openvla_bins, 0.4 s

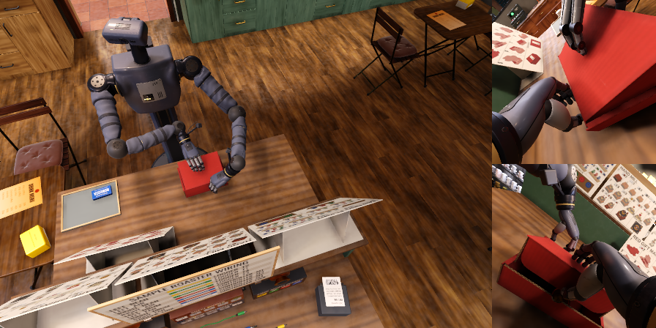R -245 4 1541, 24 75 61, 42 49 -76, 66, tips 15 4 124, 21 85 125, 4 85 125, -12 80 121, -27 81 109. L -143 112 1537, 0 52 85, 95 -27 17, 30, tips 15 -24 124, 21 -69 126, 4 -70 125, -13 -70 122, -27 -72 109. Base. Camera 1382, -1 -57 -82

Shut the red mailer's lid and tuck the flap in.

124 121 140 161 114 139 142 128 131 129 128 126 129 128 128 128 128 128 128 128 128 128 128 128 128 128 128 128 78 128 128 128 128 128 128 128 128 128 128 128 128 128 128 128 128 128 128
